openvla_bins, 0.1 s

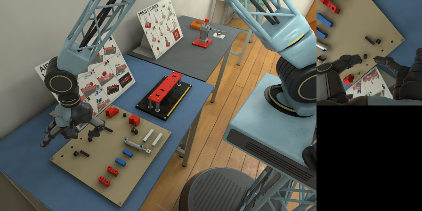R -282 116 761, -5 72 69, -99 6 -14, 35, tips 0 -34 158, 30 124 157, 0 24 160, -30 124 157. Camera 1547, 5 -73 -68

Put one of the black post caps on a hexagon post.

126 130 127 128 134 133 47 128 129 128 128 128 128 128 128 128 128 128 128
